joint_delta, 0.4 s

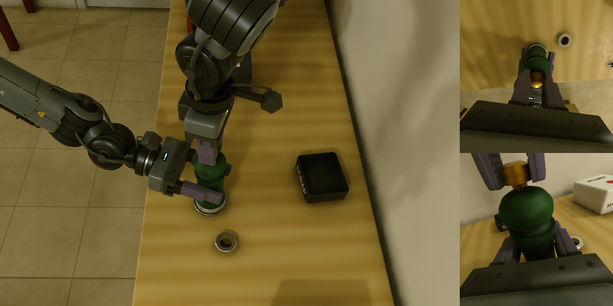R joints 13 -1 -69 46 22 21 -155, 440 146 935, 69 70 -17, 71 -70 0, 54. L joints 67 29 -98 93 -71 -21 15, 426 134 1028, 0 0 -100, 69 -72 0, 24. Torso joints 771. Base. Camera 786 -60 1589, -49 32 -81, 50 86 4

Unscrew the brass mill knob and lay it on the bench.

R499499500497501503500490 L470502542495477478993477 B500500500
